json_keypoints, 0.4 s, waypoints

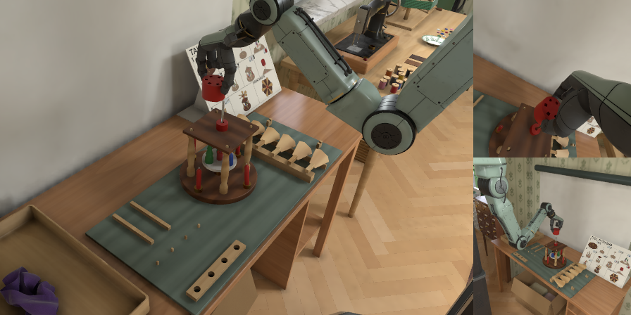R 637 104 331, 3 0 -100, 100 -7 3, 33, tips 19 23 148, 19 95 150, 8 54 76, -14 52 67. Base. Camera 30 777 821, 48 -62 -62, -75 -66 8
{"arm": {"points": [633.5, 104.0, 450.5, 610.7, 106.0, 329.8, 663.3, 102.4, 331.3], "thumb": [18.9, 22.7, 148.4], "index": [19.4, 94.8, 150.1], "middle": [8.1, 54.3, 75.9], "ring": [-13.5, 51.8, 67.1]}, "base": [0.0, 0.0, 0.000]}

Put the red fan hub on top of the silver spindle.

{"arm": {"points": [618.3, 82.7, 438.5, 602.9, 83.9, 318.1, 639.8, 81.3, 319.0], "thumb": [20.3, 34.2, 146.8], "index": [20.5, 82.9, 149.0], "middle": [8.1, 54.4, 75.9], "ring": [-13.5, 51.8, 67.0]}, "base": [-0.2, 0.0, 0.000]}
